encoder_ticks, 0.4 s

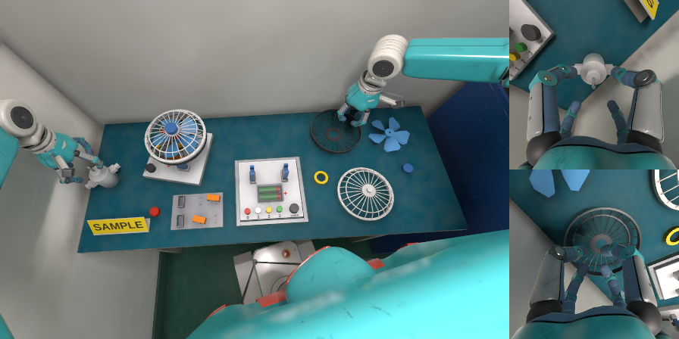R joints 64 55 -79 88 82 -70 -43, 485 -295 96, -1 1 -100, 0 100 1, 30, tips 0 -22 123, 21 0 123, 0 21 123, -21 0 123. L joints 53 57 -52 60 77 -83 -8, 538 470 126, 0 0 -100, -95 32 0, 66, tips 0 40 123, 40 0 123, 0 -40 123, -40 0 123. Torso joints 519. Base. Camera 168 91 694, 37 -9 -93, -29 -96 -2
2777,2676,1145,3047,2983,1248,1553,30,0,-22,123,21,0,123,0,21,123,-21,0,123,2652,2693,1460,2733,2919,1107,1956,66,0,40,123,40,0,123,0,-40,123,-40,0,123,519,0,0,2048

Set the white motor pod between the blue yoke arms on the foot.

2777,2676,1145,3047,2983,1248,1553,30,0,-22,123,21,0,123,0,21,123,-21,0,123,2625,2642,1452,2665,2895,1167,1921,66,0,40,123,40,0,123,0,-40,123,-40,0,123,519,0,0,2048
